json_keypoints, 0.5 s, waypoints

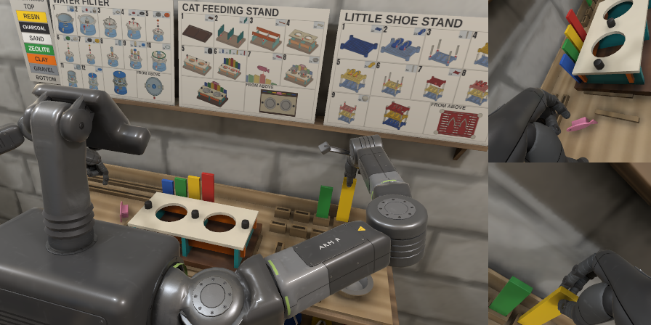R 691 -426 971, 20 -1 -98, 98 -2 20, 5, tips 15 36 125, 24 56 126, 6 57 126, -10 41 56, -22 42 51. L 460 313 950, 0 -1 -100, -70 72 -1, 41, tips 15 -8 124, 14 -85 125, 6 -43 74, -10 -40 66, -21 -39 60. Base. Camera -284 -342 1510, 86 22 -47, 26 -96 3
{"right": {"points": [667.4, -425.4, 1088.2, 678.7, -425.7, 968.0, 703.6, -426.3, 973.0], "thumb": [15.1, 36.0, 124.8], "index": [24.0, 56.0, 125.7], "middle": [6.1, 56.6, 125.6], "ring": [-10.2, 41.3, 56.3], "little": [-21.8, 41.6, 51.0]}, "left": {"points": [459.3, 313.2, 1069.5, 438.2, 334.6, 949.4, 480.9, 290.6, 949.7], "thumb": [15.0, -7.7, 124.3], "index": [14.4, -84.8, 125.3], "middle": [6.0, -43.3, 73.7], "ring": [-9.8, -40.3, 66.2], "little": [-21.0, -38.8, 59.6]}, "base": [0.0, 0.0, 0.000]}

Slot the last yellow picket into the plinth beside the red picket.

{"right": {"points": [612.6, -368.6, 1127.0, 617.7, -365.7, 1006.7, 637.5, -366.2, 1009.2], "thumb": [17.0, 51.6, 119.7], "index": [22.0, 48.3, 122.7], "middle": [5.6, 49.2, 122.3], "ring": [-10.1, 43.2, 55.6], "little": [-21.4, 41.6, 50.8]}, "left": {"points": [458.7, 313.2, 1069.9, 437.4, 334.5, 949.7, 480.2, 290.5, 950.1], "thumb": [14.5, -7.3, 124.3], "index": [14.4, -85.0, 125.3], "middle": [6.0, -43.6, 73.4], "ring": [-9.9, -40.5, 65.8], "little": [-20.7, -38.8, 59.6]}, "base": [0.0, 0.1, 0.000]}
